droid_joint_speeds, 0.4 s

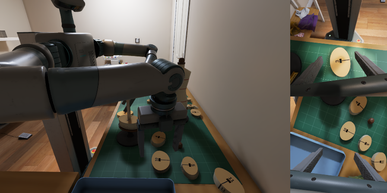R joints 90 67 -91 103 -83 86 -73, 555 -415 181, -4 13 -99, 95 32 0, 103. L joints 85 33 -113 127 -76 59 -75, 299 76 74, -52 -21 -83, -37 93 0, 105. Torso joints 698. Base. Camera 563 -780 528, -13 91 -40, 99 13 -2

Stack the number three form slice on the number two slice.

[0.00, 0.00, 0.00, 0.00, 0.00, 0.00, 0.00, 0.20, 0.00, 0.00, 0.00, 0.00, -0.01, -0.01, 0.00, 0.18, 0.001, 0.000, 0.000, 0.000]
